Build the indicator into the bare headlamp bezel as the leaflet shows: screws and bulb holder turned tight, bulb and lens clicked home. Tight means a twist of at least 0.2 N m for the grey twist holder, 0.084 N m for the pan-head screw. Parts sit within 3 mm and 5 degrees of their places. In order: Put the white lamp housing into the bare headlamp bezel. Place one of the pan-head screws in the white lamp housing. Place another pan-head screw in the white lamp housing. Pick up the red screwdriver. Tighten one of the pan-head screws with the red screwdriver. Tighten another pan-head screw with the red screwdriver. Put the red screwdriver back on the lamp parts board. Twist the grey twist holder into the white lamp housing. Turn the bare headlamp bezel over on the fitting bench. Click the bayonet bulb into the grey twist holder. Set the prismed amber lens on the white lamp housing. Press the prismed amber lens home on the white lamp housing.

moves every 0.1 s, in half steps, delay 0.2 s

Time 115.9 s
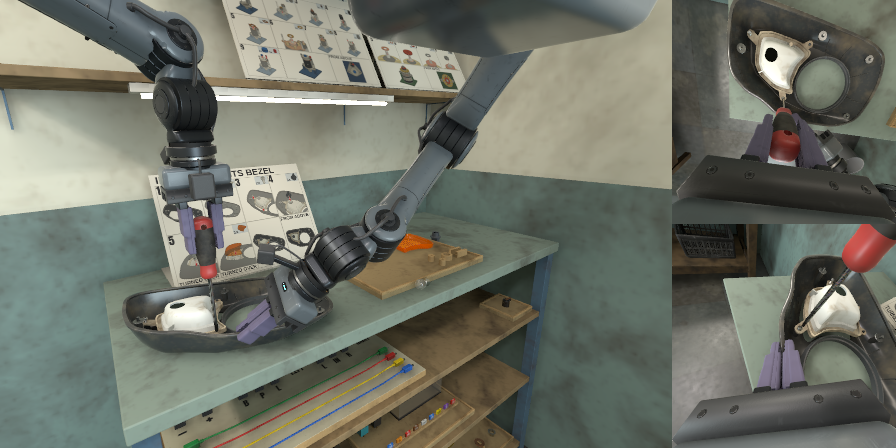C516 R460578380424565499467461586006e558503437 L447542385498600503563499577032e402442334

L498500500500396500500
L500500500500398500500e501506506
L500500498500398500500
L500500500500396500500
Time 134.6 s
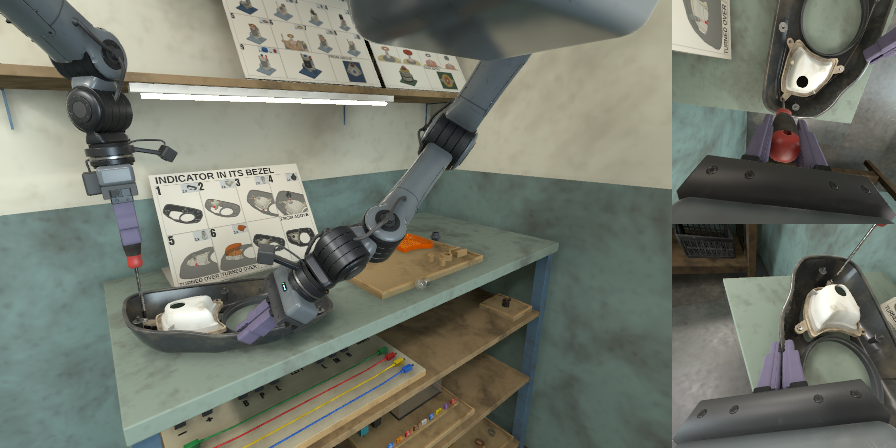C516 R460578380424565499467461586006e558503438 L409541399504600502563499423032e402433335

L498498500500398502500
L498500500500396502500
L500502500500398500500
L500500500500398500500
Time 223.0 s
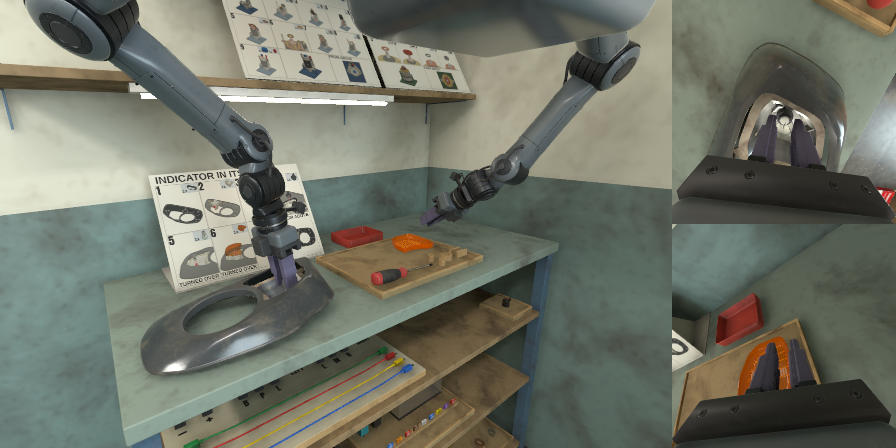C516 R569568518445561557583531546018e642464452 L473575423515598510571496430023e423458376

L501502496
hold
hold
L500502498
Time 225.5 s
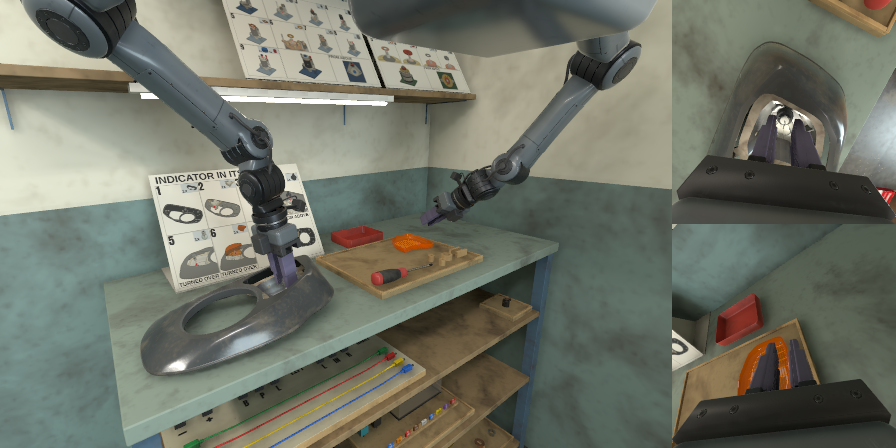C516 R569568518446561557583531546018e642465452 L473574423515598510571496430023e422457375

R487540495
R489532494500498500500
R493522495
R498516498
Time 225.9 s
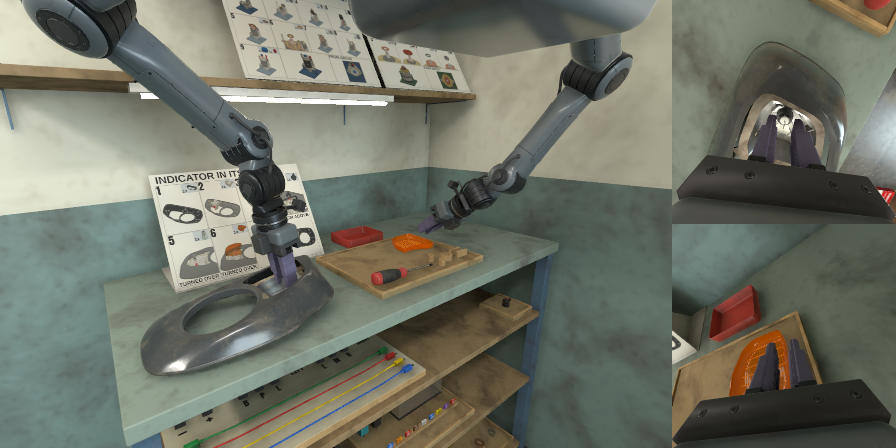C516 R566577517444561556582531547018e638471452 L473574423515598510571496430023e422457375

R497514496
R498508498
hold
hold
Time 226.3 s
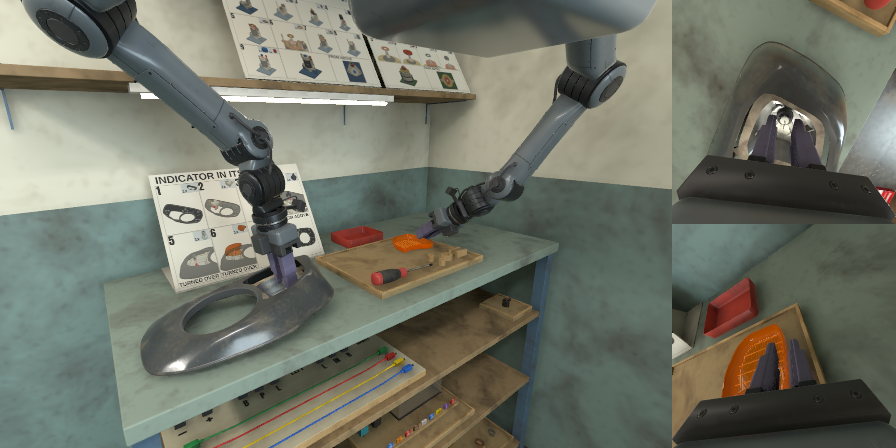C516 R566580516444561556582531548018e636474452 L473574423515598510571496430023e422457375

R500500500500500500482
hold
hold
hold
hold
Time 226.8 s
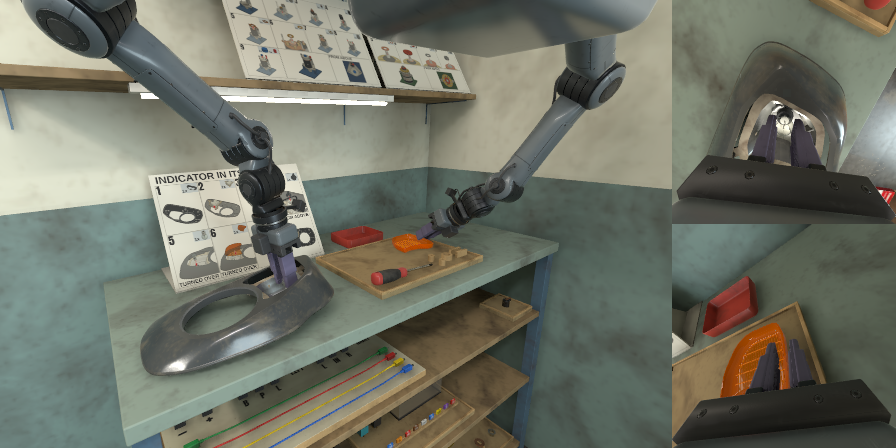C516 R566580517444561556582531548003e636474452 L473574423515598510571496430023e422457375

hold
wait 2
R500488500 L500502500
R500474500 L500504500
R500460502 L502504500
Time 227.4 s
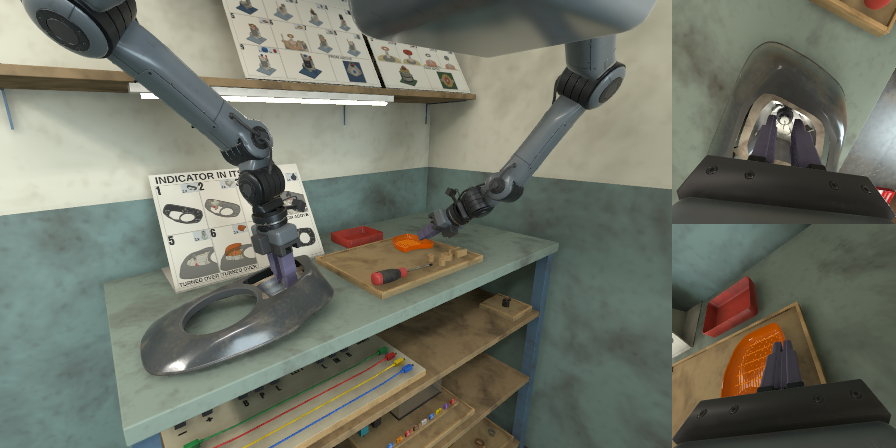C516 R565580516444561556582531548001e637473452 L473574423515598510571496430023e422457375

R498450498 L500502502500500500510
R485438487492496500500 L500502502500500500506
R470434472481494498500
R447458450466490495500
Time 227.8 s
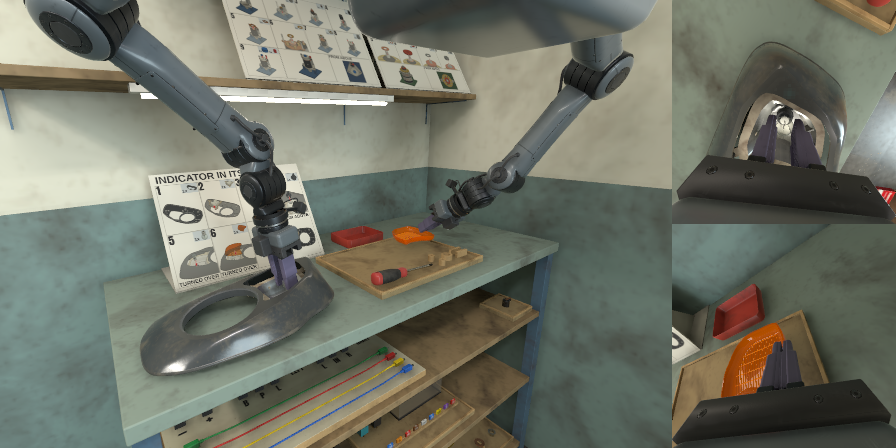C516 R565570516444562555582531548001e642464453 L473575423514598510571496430023e423458376

R428488427455486491500 L500498500
R420500419449486490500 L495486497
R419500417449486490500 L493472497
R421498416449484490500 L493464497e487470497
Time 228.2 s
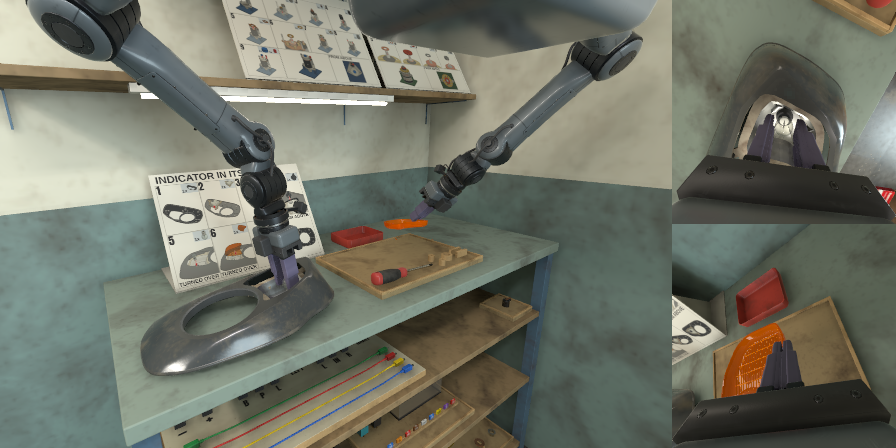C516 R553563503444577532580540545001e641459456 L473575423515598510571496430029e422457375

R423498416447484491500e434526538 L495456495
R423496416447484489500 L491442494
R421496416449484488500 L493430497504502497507
R422496418449486490500 L515430511518512486500
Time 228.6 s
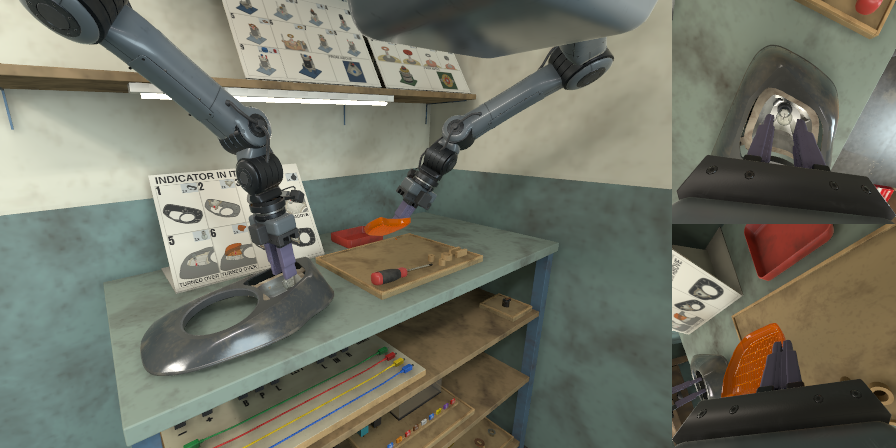C516 R536563485449586495579549537001e628465463 L472566422515598510571497430029e419449374

R429494423451488490500 L539436531532524477500
R447494442463490491500 L558448543543532469500
R466494464476492495500 L568456551548534464500
R484498481 L572460550551536463500
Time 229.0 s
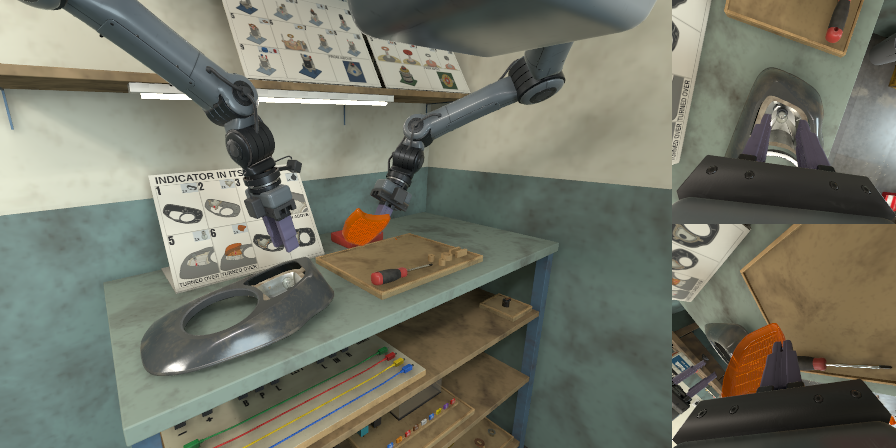C516 R521561468458581460580554526001e609472468 L476551426528593524562501421036e412445364

L569460549553536462500
R502500498498500500500 L564462544550532465500
L555464540543528469500
R500500502 L541474528532522477500
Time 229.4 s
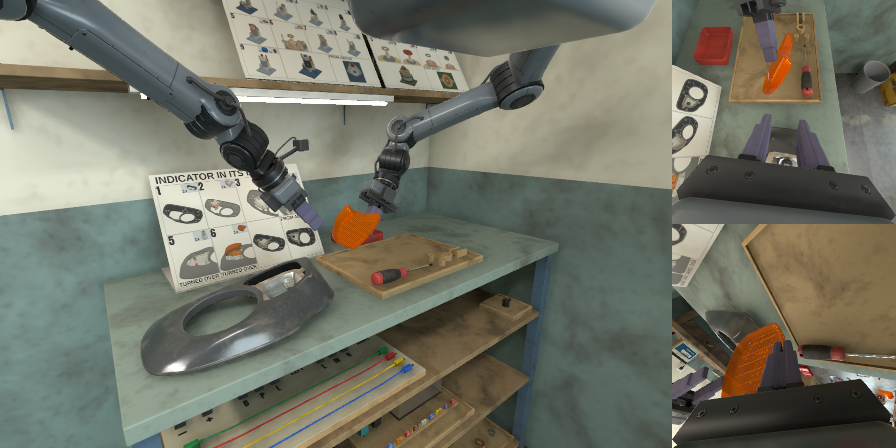C516 R518561464460579453580555524001e605473469 L491542437559568543542520411036e410454358

L526484517521514485500
L512492508
hold
hold
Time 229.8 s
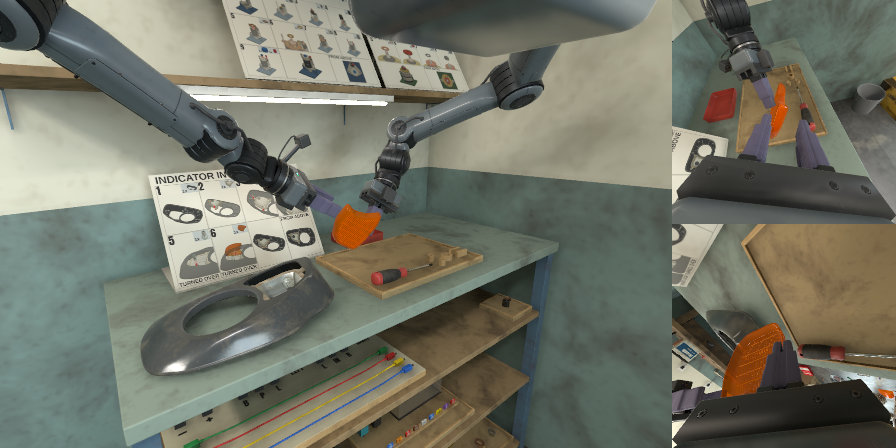C516 R518561465460578452580555524001e605473469 L499537442574549546533533412036e412459358

hold
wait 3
L500502500
hold
hold
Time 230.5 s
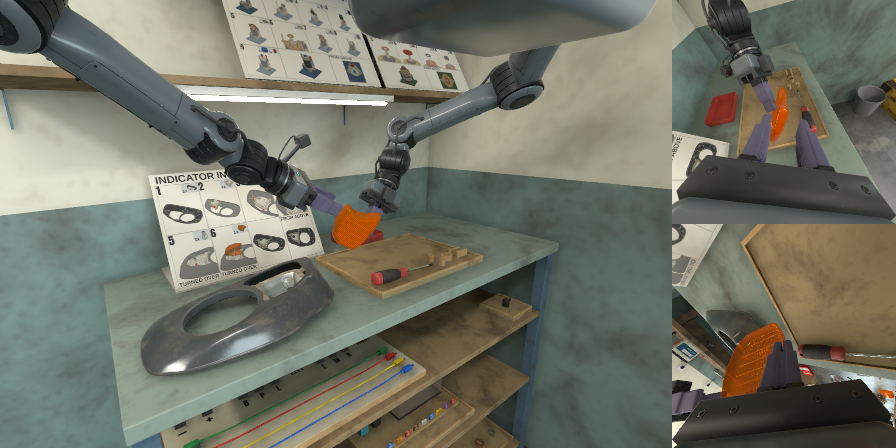C516 R518561465460578452580555524001e605473469 L499537442574549546533533412036e412459358

hold
L511508506
L523514514
L528514517e518512527
L526514515502500500500e517510525
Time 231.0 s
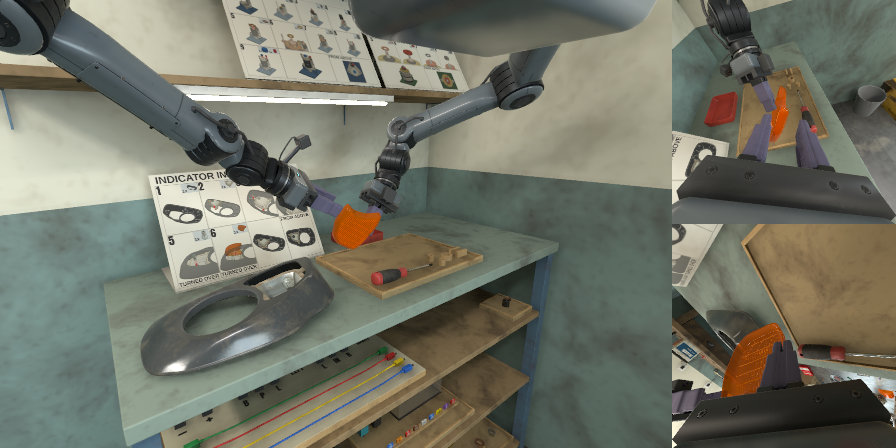C516 R518561464460578452580555524001e605473469 L501539443574549546533533412036e414461360

L521514514
L519514512
L517512511
L514508507
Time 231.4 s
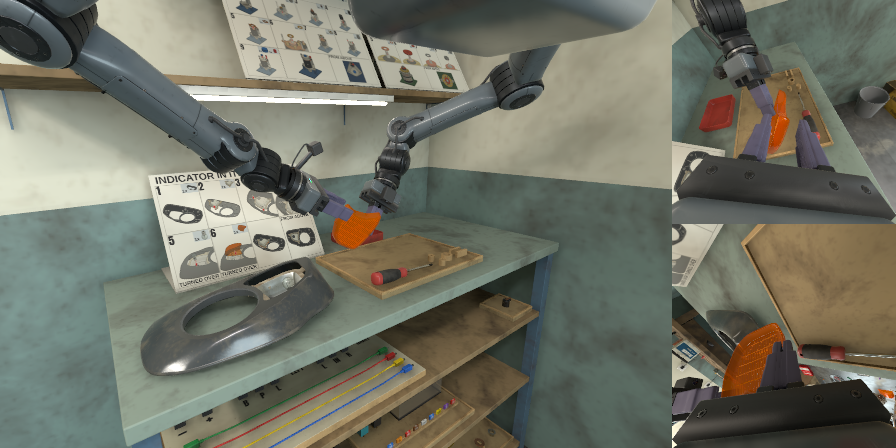C516 R518561465460578452580555524001e605473469 L506541447575548546533534412036e417463365

L509504504
L502502502
hold
L500500500500500500494
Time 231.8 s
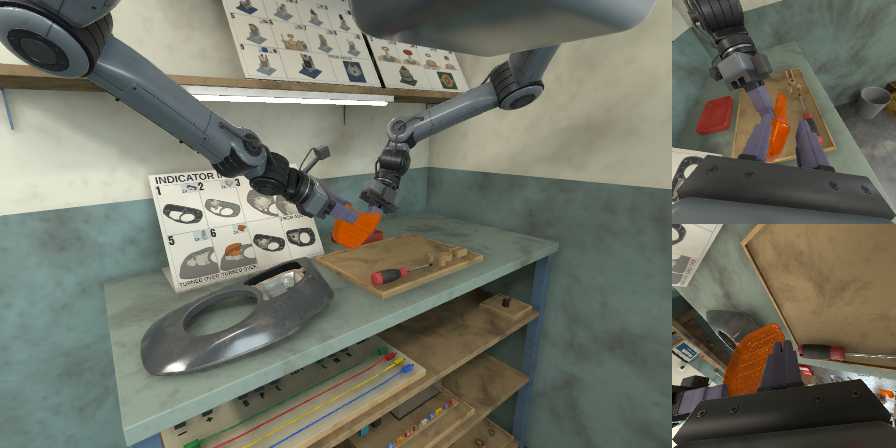C516 R518561465460578452580555524001e605473469 L509543448574548546533534412036e419464367

L500500500
hold
L500500500500500500494
L500500500500500500494
L500500500500500500494
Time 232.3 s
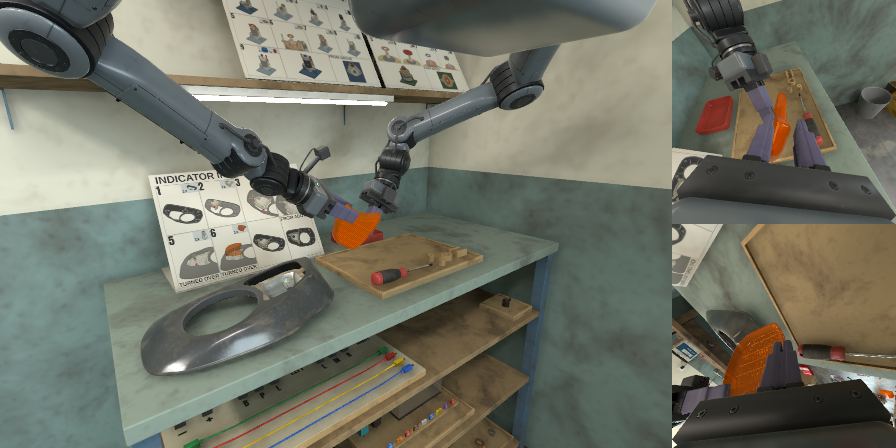C516 R518561465460578452580555524001e605473469 L509543448574548546533534412028e419464367

L500500500500500500494
L500500500500500500494
L500500498500500500494
hold
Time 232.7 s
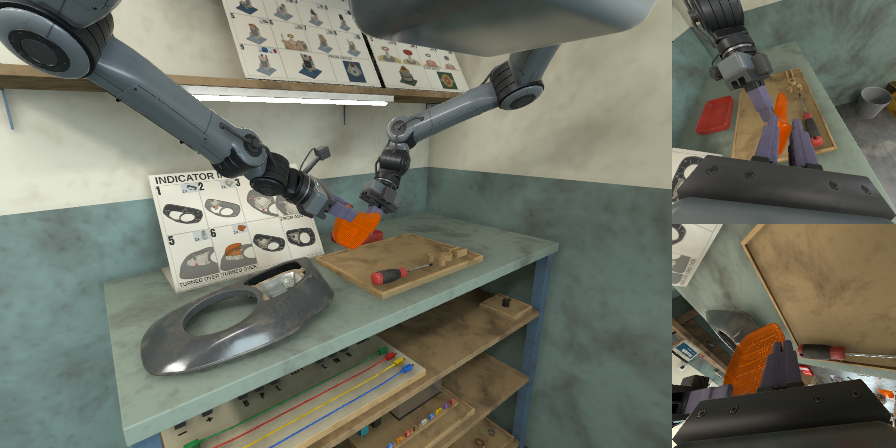C516 R518561464460578452580555524001e605473469 L508543448574548546533534412018e419464367

L500500500500500500494
hold
hold
R500500500500500500517
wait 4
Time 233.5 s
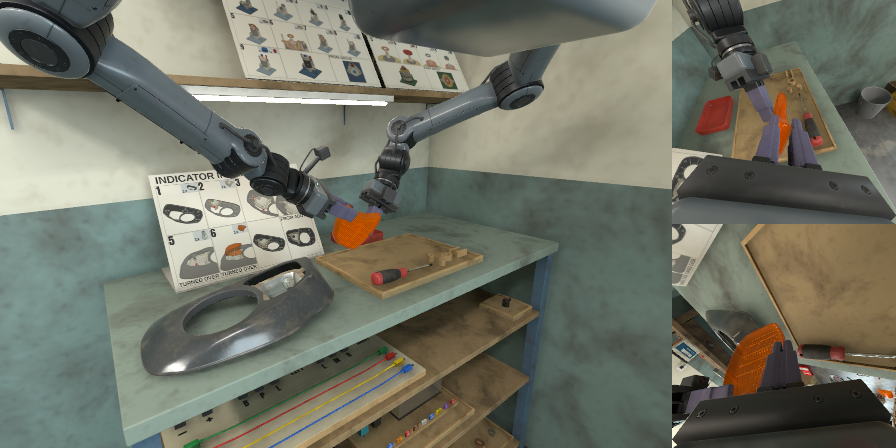C516 R518561465460579452580555524001e605473469 L509543448574548546533534412017e419464367

hold
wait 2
R499498506
R499496515
R497492527
